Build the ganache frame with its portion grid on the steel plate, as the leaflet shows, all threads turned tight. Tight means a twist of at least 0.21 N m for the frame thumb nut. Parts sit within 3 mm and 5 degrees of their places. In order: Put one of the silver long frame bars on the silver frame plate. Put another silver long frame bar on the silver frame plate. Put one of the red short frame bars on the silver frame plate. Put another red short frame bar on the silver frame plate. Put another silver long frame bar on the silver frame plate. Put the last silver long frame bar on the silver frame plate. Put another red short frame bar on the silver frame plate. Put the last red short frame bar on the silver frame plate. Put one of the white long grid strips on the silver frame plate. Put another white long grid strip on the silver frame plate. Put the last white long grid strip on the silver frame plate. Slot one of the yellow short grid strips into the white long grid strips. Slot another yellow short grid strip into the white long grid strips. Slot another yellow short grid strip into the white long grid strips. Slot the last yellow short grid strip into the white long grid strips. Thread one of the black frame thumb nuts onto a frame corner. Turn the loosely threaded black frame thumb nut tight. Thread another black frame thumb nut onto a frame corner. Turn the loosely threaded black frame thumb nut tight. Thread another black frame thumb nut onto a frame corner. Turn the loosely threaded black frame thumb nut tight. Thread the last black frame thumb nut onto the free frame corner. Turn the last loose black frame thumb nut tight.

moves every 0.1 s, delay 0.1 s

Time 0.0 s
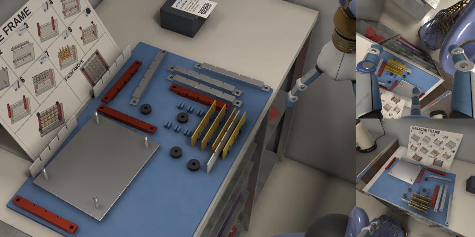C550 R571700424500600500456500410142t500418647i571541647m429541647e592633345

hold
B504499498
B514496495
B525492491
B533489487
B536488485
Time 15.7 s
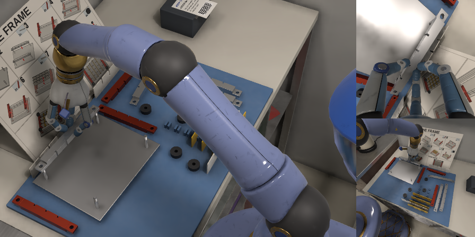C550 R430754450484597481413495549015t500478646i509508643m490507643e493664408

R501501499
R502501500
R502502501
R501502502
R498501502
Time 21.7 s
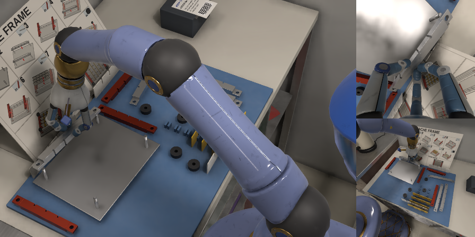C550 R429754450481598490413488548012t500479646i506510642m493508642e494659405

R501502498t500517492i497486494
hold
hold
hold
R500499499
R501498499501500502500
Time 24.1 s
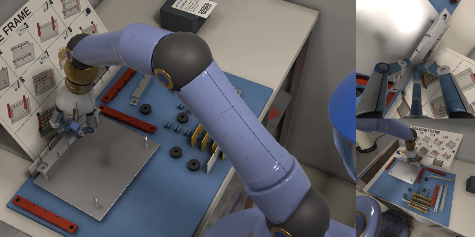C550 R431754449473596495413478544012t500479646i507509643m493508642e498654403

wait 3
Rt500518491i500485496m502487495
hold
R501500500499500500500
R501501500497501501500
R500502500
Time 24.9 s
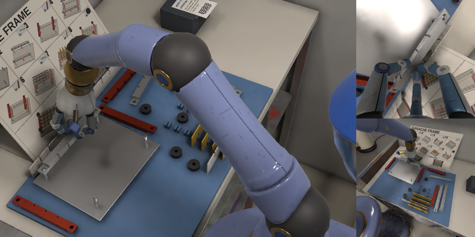C550 R431755449473596495413478545012t500479646i507509643m493508642e499655404

R500503500499500500500
R500503499i501485496m501487496
hold
R501501499
R502501500
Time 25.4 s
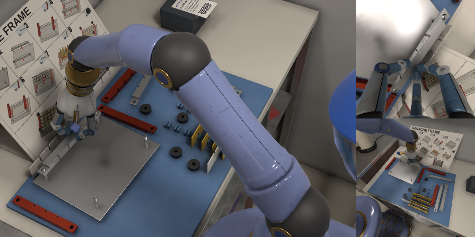C550 R431756449473596493414478545012t500479646i507509643m493508642e498655405

hold
R501501501
R500502501
R499502501
R500503500i501486496m500486496
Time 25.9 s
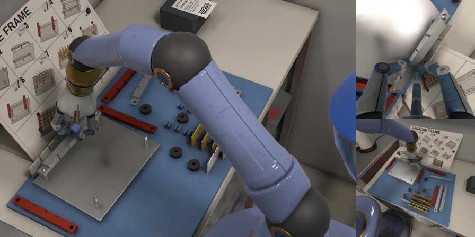C550 R431756449472596493414478545012t500479646i507509643m493508642e498655405

R501505500
R501505500
R500502499
R500501499
hold
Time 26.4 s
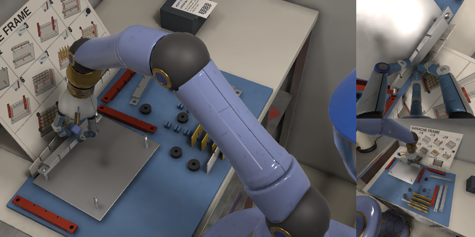C550 R431758450473596493414478546012t500479646i507509643m493508643e498656405

hold
hold
R500499499501500500500
R500497500502500501500
R500497500503500502500
R500497500503500501500
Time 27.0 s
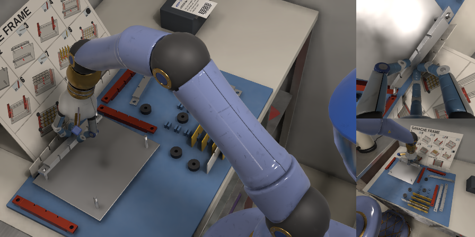C550 R431758450472596495414477545012t500479646i507509643m492508643e498656405

R500498500502500499500
R500499501502500499500
R501500500502500499500
R501500499
R500500499501500499500
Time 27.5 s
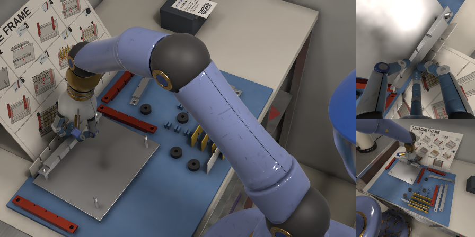C550 R431758450472596499414476544012t500479646i507509643m493508643e498655403

hold
R500500499501500499500
R500500500
R500500500
hold
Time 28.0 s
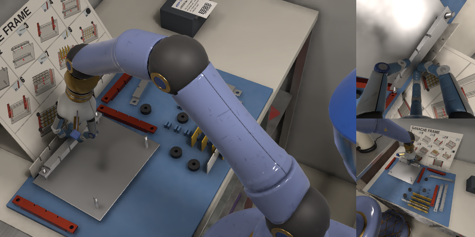C550 R431758450474596500414476544012t500479646i507509643m493508643e497655402

hold
R500500500t500517493i492491493m508492493
R500502500
R500504500
R500505500
R500506500
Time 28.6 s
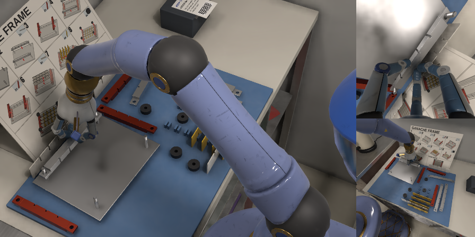C550 R431760449474596500413476544012t500480646i506510643m493509642e497655402

R500505500
R500505500
R500505500
R499505501
R499505501
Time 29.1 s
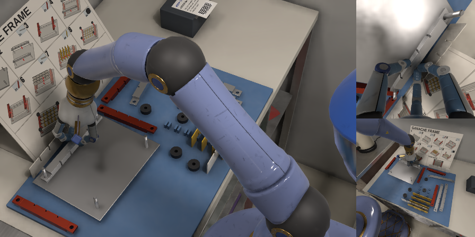C550 R431763449474597500413476544012t500480646i506510643m493509642e496657403

R499505500
R500504500
hold
hold
Rt500511495i495494496m505494496
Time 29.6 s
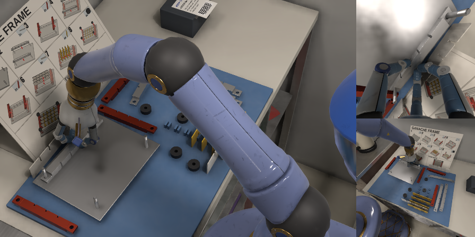C550 R431764449474596500413476544013t500479646i506510642m493509642e496657404

R499500501t500503499i499498499m501499499
Rt500499500i501500500m499500500
Rt500499500i502501500m499501500
R499499501t500498500m498502500
R499498501i502502500m498502500
R499490501t500494500i509504502m491504502
R501480503t500498499i508502502m493502502
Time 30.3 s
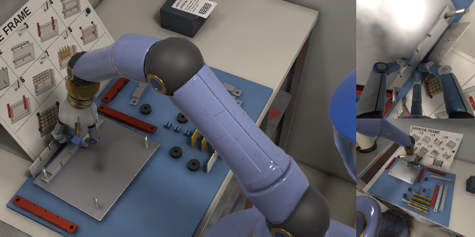C550 R430763450474596500414476544021t500474647i510512643m489511643e496657403

R510474514500500498500t500494499i512503503m489503503
R519475528500499496500t500498500i510502503m491502503
R527483540500499495500i508501502m492502502
R532492547500498494500i505500501
R535498550500498493500m497501500
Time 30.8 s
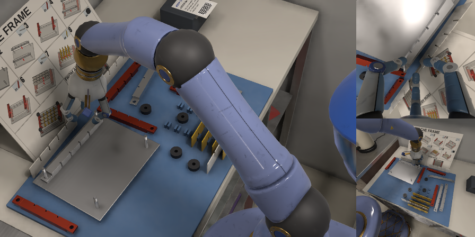C550 R442752465480598500411482543040t500471647i523514646m477514646e500657408

R535500551501498493500
R535500550501498494500m499500500
R535500550500498494500
R535501551500499494500
R534502551501499493500
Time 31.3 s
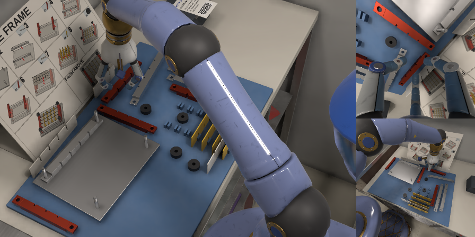C550 R459752490491600500408492539041t500471647i524514646m475514646e503665420

R531505546501499494500
R526508539500499495500
R517514526
R508517512501500499500
R502511504
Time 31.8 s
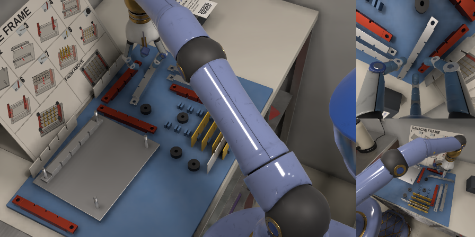C550 R473757509499600499408500538041t500471647i524514646m475514646e508687436

R500504501
hold
hold
hold
hold
R500506499
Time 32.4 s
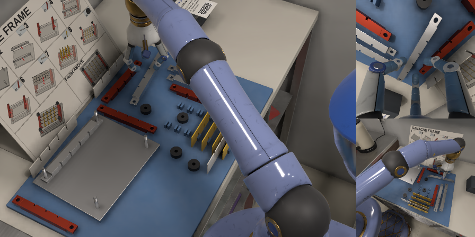C550 R473759509500600500408500538041t500471647i524514646m475514646e508688436

R500512498
R500517498501499500500
R500518500
R500516500500500500500
R500512500
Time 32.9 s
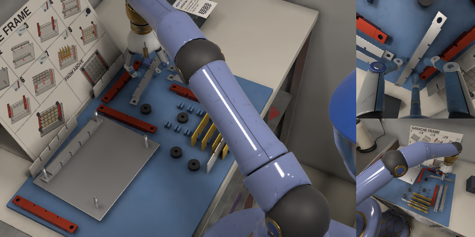C550 R473766509500600501407499537041t500471647i524514646m475514646e507690436

R500507500
Rt500503500i498499500m502499500
R500501500t500508500i493496500m506496500
Rt500512500i490494500m510494500
Rt500511500i491495500m510494500
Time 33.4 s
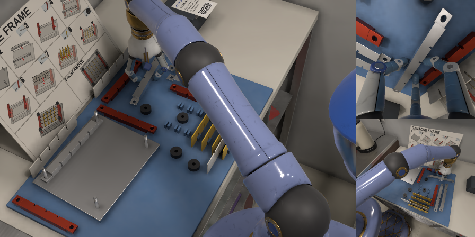C550 R473769509500600501407499538033t500476647i521512647m478512646e507691436

Rt500502498i497498498m503499498
Rt500508495i492494494m507495494
Rt500514492i486490490m513490490
Rt500515492
R500497500t500517492i490490494m510490495
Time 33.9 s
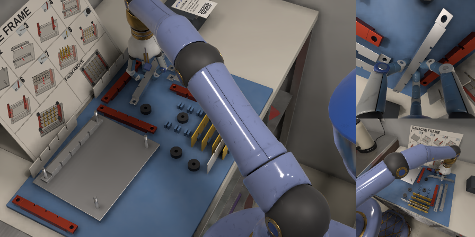C550 R473769509500600501407499538019t500478646i512509644m487510643e507691436

R500489500i491490494m509491495
R500478499
R499466492i493490495m507491495
R498459482
R495465464500502499500
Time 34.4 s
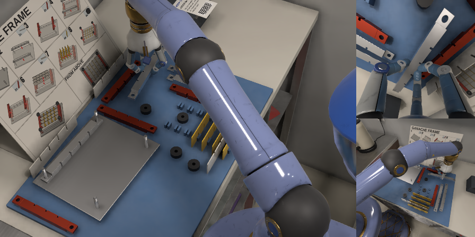C550 R473759507499600501407499538013t500479646i507509642m493509642e507680433

R492477449499503499500i495490495m505490495e491446460
R491488441499503499500t500516493i493491494m507491494
R491495439499504498500
R491498437498505498500
R490499437498505498500
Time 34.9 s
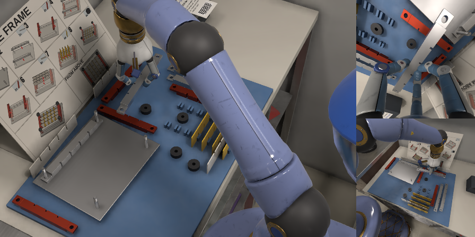C550 R468751479501600501410500543013t500478646i506509642m493509642e504656411

R491499438499505499500
R491499438499504499500
R491499439499504499500
R491499440498504498500
R491500444498504498500
